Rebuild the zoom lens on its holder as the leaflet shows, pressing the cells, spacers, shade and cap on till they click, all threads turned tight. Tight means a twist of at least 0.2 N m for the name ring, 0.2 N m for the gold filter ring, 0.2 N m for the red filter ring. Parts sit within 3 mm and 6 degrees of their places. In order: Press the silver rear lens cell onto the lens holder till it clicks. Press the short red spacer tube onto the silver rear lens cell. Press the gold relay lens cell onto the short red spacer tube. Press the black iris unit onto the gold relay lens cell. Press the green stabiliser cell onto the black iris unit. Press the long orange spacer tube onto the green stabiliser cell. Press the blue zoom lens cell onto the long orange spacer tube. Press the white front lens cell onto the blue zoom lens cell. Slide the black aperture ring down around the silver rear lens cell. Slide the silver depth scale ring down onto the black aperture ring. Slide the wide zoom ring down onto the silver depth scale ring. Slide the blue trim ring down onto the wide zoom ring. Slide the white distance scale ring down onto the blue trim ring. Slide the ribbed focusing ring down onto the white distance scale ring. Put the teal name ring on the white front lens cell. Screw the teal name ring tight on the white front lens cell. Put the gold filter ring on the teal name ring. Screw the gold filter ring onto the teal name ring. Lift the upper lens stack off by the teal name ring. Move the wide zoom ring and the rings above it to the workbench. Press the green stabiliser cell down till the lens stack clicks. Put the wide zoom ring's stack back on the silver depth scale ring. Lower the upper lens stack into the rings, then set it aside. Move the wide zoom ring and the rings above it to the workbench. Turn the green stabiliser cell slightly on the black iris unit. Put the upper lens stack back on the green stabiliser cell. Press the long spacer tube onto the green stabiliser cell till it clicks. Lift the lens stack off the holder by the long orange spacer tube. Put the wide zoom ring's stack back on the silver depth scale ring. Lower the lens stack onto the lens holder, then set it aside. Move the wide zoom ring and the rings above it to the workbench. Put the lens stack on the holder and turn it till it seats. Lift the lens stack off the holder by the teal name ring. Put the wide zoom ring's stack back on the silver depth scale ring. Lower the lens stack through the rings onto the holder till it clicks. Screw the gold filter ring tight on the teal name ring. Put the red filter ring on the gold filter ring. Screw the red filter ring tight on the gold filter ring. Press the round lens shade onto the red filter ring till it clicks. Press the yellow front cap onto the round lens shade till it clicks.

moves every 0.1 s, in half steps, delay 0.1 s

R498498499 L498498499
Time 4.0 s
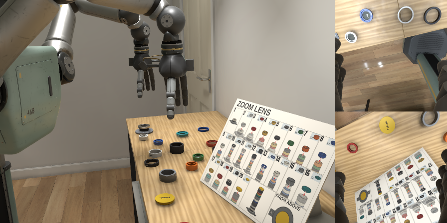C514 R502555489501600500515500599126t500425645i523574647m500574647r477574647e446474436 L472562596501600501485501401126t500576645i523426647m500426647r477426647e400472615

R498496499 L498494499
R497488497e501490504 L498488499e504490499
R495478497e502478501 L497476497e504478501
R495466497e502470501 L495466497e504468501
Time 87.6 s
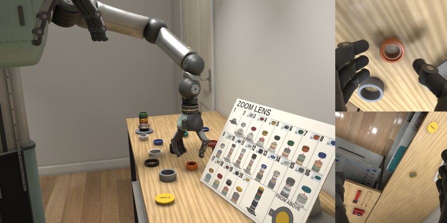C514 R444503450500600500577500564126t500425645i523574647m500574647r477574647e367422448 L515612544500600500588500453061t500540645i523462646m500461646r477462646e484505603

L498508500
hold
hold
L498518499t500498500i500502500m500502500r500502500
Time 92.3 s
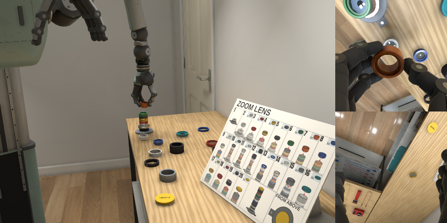C514 R444502451501600500577500564126t500425645i523574647m500574647r477574647e367422448 L468585644500600500588500452037t500524644i523480646m500469647r477483645e456439627

L469512559
L483510531
hold
hold
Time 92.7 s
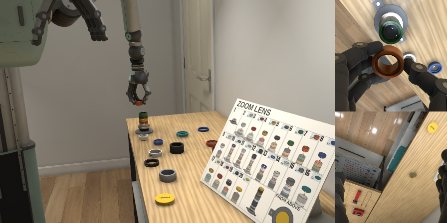C514 R444502451501600500577500564126t500425645i523574647m500574647r477574647e367422448 L461587658500600500588500452037t500524644i523480646m500469647r477483645e456443630

hold
L504506509503500505500
L511514520504500509500
L513524520503500505500
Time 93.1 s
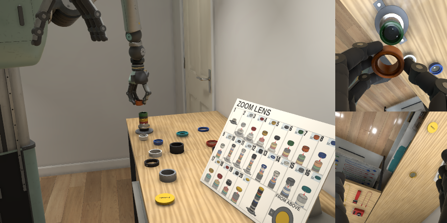C514 R444503450501600500577500564126t500425645i523574647m500574647r477574647e367422448 L462587659499600501588502452037t500524644i523480646m500469647r477483645e456444630

L510530518
L507530511
L501528506
L497522503
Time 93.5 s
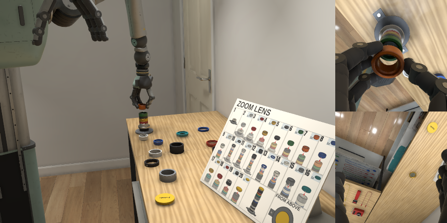C514 R444503451500600500577500564126t500425645i523574647m500574647r477574647e367422448 L465594662496600502588505452037t500524644i523480646m500469647r477483645e460451631

L496516501
L498512499
L498510500
L498512500
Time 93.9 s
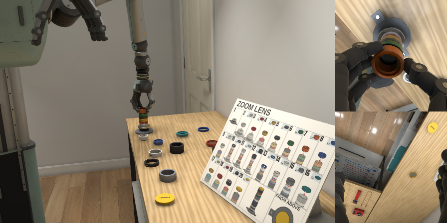C514 R444502451501600500577500564126t500425645i523574647m500574647r477574647e367422448 L464598663496600503588505452037t500524644i523480646m500469647r477483645e462455631

L498514499e501514504
L499516496
L499520496
L499522496i500511496m500522494
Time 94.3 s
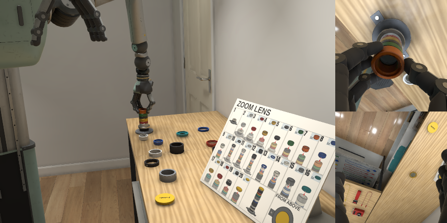C514 R444503450501600500577499564126t500425645i523574647m500574647r477574647e367422448 L465599663496600503588505453037t500524644i523481645m500469647r477483645e462456632

L501522494t500476490i500509497m500518496r500507498
hold
Lt500475489i500509498m500519496
Lt500474489m500520496r500508498
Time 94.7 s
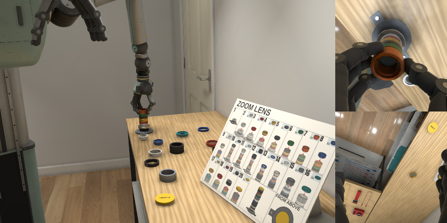C514 R444503450501600500577500564126t500425645i523574647m500574647r477574647e367422449 L465600663496600504588505453036t500523644i523481645m500469646r477483644e462457632

L499518494t500473488i500511497m500521495r500509497
L499516494t500479492i500509498m500517497r500507498
L497508497t500493498i500503499m500506499r500502499
L496500501t500501500i500499500m500500501r500500501
L496500501m500499500r500499500
Lt500501500i500499500
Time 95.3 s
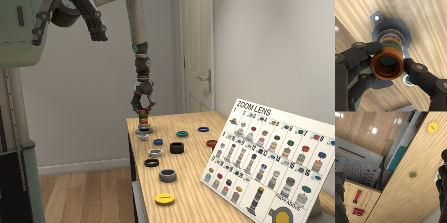C514 R444503451501600500577500564126t500425645i523574647m500574647r477574647e367422449 L465600663496600503588505453039t500524644i523480645m500468647r477482645e462457632

Li500499500m500499500r500499500
Lt500502500i500497500m500497500r500496500
Lt500506500i500492501m500496500r500490501
Lt500508501i500490502r500486502
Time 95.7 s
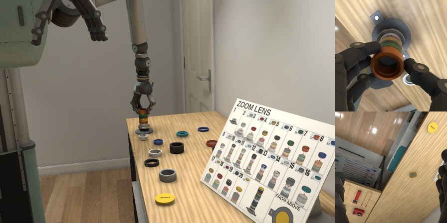C514 R444502451501600500577500564126t500425645i523574647m500574647r477574647e367422448 L465600663496600503588505452043t500526644i523477645m500465647r477480644e462457632

Lm500499500r500487502
L498492499t500504501i500496501r500494501
L497460495497500497500t500505500i500496500m500497500r500496500
L501432485496502493500t500507500i500493500m500494500r500494500
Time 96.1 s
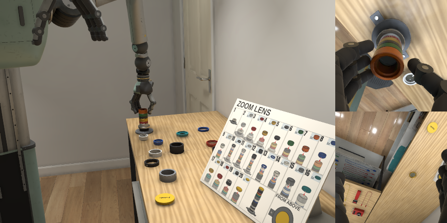C514 R444502451500600500577500564126t500425645i523574647m500574647r477574647e367422448 L465599663496600502588504452052t500533645i523469647m500463647r477468646e462456632

L515436449496504493500t500507500
L528462409497506497500m500497500
L536496393498508500500m500500499e503480487
L542528389500508500500m500502500
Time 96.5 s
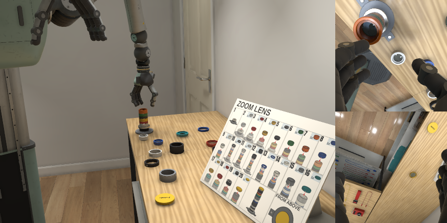C514 R444502451501600500577500564126t500425645i523574647m500574647r477574647e367422448 L469588649500600500586500449063t500539645i523462647m500458647r477462646e458443628

L539556396500508500500m500502500
L533570406500508500500m500503500
L531574413500508500500m500502500
L526572418500508500500
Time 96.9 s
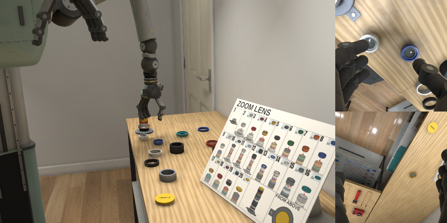C514 R444503451500600500577500564126t500425645i523574647m500574647r477574647e367422448 L477599629500600500583500444062t500540645i523462647m500460647r477462646e464451628

L515566443
L508554471500502498500
L500532490
hold
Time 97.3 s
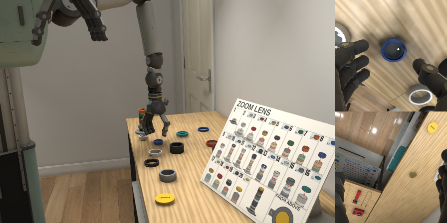C514 R444503451501600500577500564126t500425645i523574647m500574647r477574647e367422448 L482614616500600500581500441061t500540645i523462647m500461647r477462646e471466626

hold
hold
L505508497503500503500
L511520493503500505500t500498500i500502500m500502500r500502500
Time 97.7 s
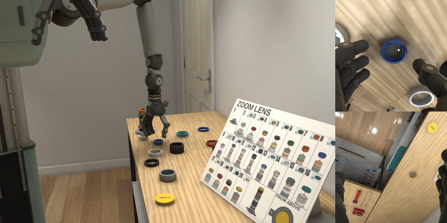C514 R444502451501600500577500564126t500425645i523574647m500574647r477574647e367422448 L482615616500600500581500441061t500540645i523462647m500461647r477462646e471467626

L509526494m500501500r500501500
L502526500t500492499i500504500m500504500r500504500
L497522503t500497500i500503500m500503500r500502500
L494518501t500497500m500502500
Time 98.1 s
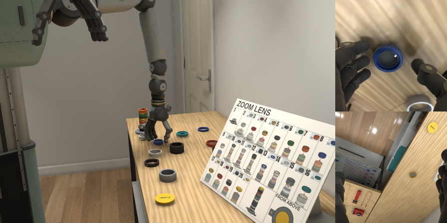C514 R444503451500600500577500564126t500425645i523574647m500574647r477574647e367422448 L484621615498600501581503441055t500536645i523464647m500463647r477464646e473473625

L496510501t500489498i500507499m500507499r500506499
Lt500499500i500502500m500502500r500501500
Lt500497500i500502500m500502500r500502500
Li500501500m500501500
